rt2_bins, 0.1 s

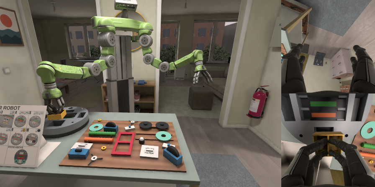R 267 -634 151, 0 0 -100, 47 88 0, 0, tips 18 -7 146, 18 8 146, -18 8 146, -18 -7 146. L 549 455 222, 41 -14 -90, 32 95 0, 126, tips 18 74 147, 18 -74 147, -18 -74 147, -18 74 147. Base. Camera 1175 -658 506, -77 55 -31, 59 81 -1

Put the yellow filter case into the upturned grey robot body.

0 125 125 118 128 128 128 255 128 128 128 128 128 128 128 128 128 128 128 128 128 128 128 128 128 128 0 128 128 128 128 128 128 128 128 128 128 128 128 128 128 128
